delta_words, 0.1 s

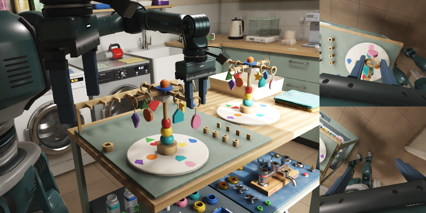R -124 135 418, 0 100 0, -6 0 -100, 110. L 91 277 795, 0 100 0, -81 0 -59, 37. Base. Camera 1372, -2 34 94, 100 5 0

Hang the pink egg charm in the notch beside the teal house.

R right 0 L left 2 away 5 tipaway 0 close 6 B500500500
